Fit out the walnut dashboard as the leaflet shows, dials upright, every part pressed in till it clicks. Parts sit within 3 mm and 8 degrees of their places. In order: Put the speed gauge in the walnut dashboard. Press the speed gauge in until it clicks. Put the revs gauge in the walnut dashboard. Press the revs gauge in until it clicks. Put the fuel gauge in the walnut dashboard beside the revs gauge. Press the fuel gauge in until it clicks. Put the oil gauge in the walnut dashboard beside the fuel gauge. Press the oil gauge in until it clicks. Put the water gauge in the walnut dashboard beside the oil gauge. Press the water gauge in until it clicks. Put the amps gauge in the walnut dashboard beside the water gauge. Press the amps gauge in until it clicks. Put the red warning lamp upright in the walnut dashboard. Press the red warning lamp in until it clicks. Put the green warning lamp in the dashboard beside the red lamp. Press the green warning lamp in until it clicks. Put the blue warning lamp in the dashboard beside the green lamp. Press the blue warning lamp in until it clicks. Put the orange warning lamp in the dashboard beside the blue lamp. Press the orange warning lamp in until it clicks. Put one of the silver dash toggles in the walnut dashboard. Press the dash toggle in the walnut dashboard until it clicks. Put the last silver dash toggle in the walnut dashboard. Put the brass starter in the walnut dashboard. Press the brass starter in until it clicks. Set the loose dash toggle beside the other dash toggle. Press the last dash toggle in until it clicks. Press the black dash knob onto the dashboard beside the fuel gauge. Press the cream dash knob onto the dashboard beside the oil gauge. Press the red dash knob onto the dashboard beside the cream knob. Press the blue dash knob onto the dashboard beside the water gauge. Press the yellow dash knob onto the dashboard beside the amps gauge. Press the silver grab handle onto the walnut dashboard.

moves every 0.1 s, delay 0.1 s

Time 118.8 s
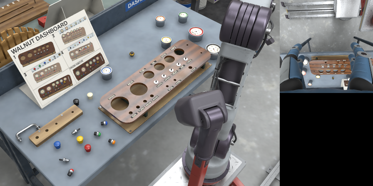C548 R603719496500600501430500429127t518426647i518574647m482574647r482426647e564623416

hold
R499501506500503500500t500504500i500496500m500496500r500504500
R498503517500508500500t500507500i500493500m500493500r500507500
R497510531500514500500t500510500i500490500m500490500r500510500
R496519543500519500500t500510500i500490500m500490500r500510500
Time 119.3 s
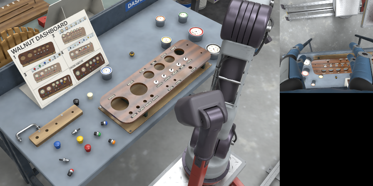C548 R602721503500600501422500438117t518433647i518566647m482566647r482434647e566624423

R496527551500523500500t500509500i500490500m500490500r500510500
R495530554500524500500t500506500i500496500m500496500r500504500
R495531554501525500500t500505500i500496500m500496500r500504500
R495532554501525500500t500498500i500498500m500498500r500502500
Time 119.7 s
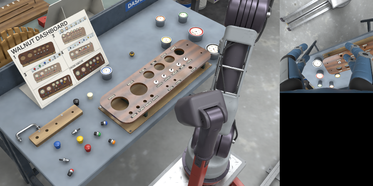C548 R600734526500600500405500469099t518443647i518558647m482558647r482442647e572631445

R495532553501524500500t500506501i500481500m500481500r500519500
R495533553501524500500t500498500i500500499m500500499r500500499
R496533552501524500500t500502499i500502499m500502499r500498499
R495535552500524500500
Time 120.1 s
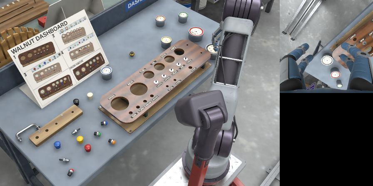C548 R598748549500600500400500505093t518444647i518552647m482552647r482448647e576643468

R495535552501524499500
R496535552501523499500
R496535549501522500500
R496536546501521500500
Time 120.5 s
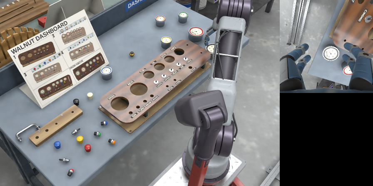C548 R596763571500600499408500539094t518445646i518555646m482555646r482445646e577662488

R497530537501517500500
R498523524501511500500
R500513513501506500500
R500506506
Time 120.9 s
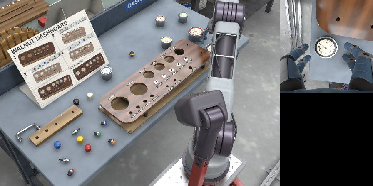C548 R595773583500600499417500556094t518445646i518555646m482555646r482445646e577676497

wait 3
R500500500
hold
hold
R501506498t500503500i500497500m500497500r500503500
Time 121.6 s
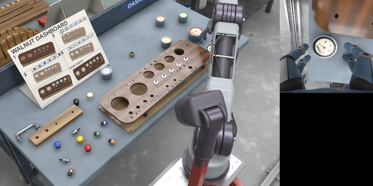C548 R595774583500600500417500556094t518445646i518555646m482555646r482445646e577676498

R502511497t500506500i500494500m500494500r500506500
R502513497500501499500t500505500
R501512498i500494500m500494500r500506500
R500511499t500501500i500494500m500494500r500506500
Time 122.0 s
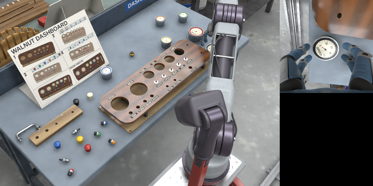C548 R596778582500600500417500556084t518450646i518550646m482550646r482450646e578677498

R500509499t500501500i500494500m500494500r500506500
R500505500t500503500i500494500m500494500r500506500
R500503500t500504500i500494500m500499500r500501500
R500503500t500504500i500499500
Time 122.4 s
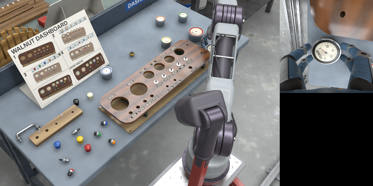C548 R596781582501600500418501557076t518452646i518544646m482545646r482453646e578678499

Rt500499500
R500502500t500505500i500489500m500489500r500512500
Rt500513500i500479498m500478498r500523499
Rt500519498i500471495m500471495r500530496
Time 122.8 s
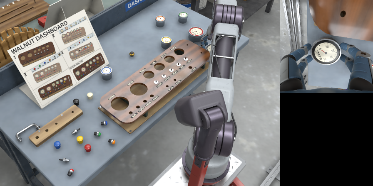C548 R596782582501600500418501557074t518454646i518543646m482544646r482453646e578678499

Rr500530496
R500499500m500472496
R500488500
R499474500
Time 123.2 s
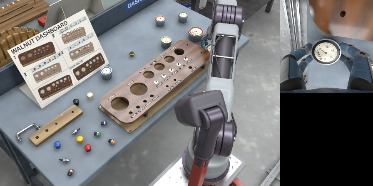C548 R596780582501600499417501557071t519455646i518542646m482543646r482454646e578678498

R496457501501500500500
R490446503501501500500
R479442504500502500500
R468447505499503500500
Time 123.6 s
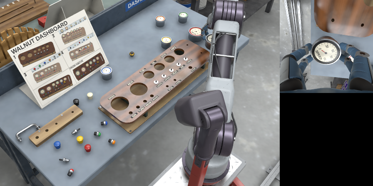C548 R591759583500600501418500558071t519455646i518542646m482543647r482454646e575669494

R457456505500505500500
R449464504500506500500
R443472503500506500500
R441479501500506500500
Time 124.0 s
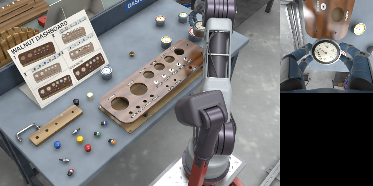C548 R570743584501600500423500564071t519455646i518542646m482543647r482454646e564664491

R440484496500507500500
R439487493500507500500
R439490489500506500500
R439493486500506501500
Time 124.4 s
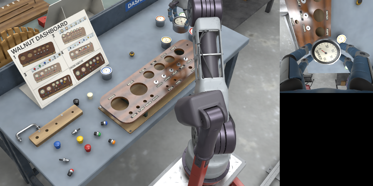C548 R543738582501600500430501572071t519455646i518542646m482543647r482454646e551661489

R440495481500506501500
R441497478500506500500
R443499473500506500500
R445501469500506500500
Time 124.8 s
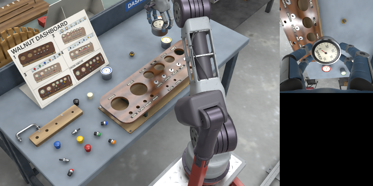C548 R517737572501600500437500578071t519455646i518542646m482543647r482454646e540657482

R448503465500506500500
R451504462500505500500
R455504457500505501500
R458506454500505501500
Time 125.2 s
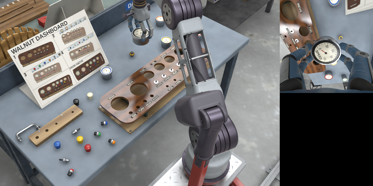C548 R495739556501600500444500583071t519455646i518542646m482543647r482454646e531650472

R463508450500505500500
R467509448499504500500
R472510445499504500500
R477511443500503500500
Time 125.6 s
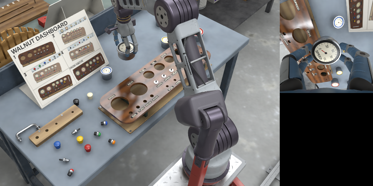C548 R481743533501600500450500587071t519455646i518542646m482543647r482454646e526643460

R483513441500503500500
R488514440499503501500
R493516440499502501500
R498518440500501500500
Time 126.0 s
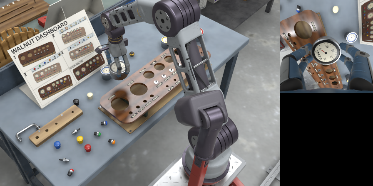C548 R475750507501600500454500589071t519455646i518542646m482543647r482454646e525637447

R503521444500501500500
R506522450499501500500
R506521466
R504518483
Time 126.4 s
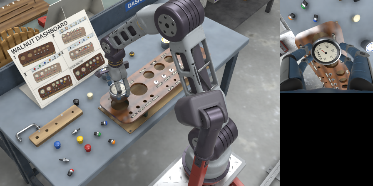C548 R476760486501600500455500589071t519455646i518542646m482543647r482454646e526633439

R502511494
hold
hold
R500499500
hold
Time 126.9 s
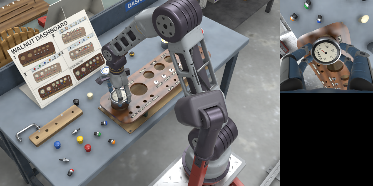C548 R477763485501600500455501589071t519455646i518542646m482543647r482454646e525634439

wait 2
R499501501
R498503501499501501500
R498504501
R499503500500500500500
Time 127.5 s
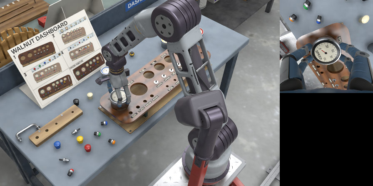C548 R476765485500600499455501590071t519455646i518542646m482543647r482454646e524635441

R500503500
R500504500i501473495m501473495r501529496
R500508500
R500511500
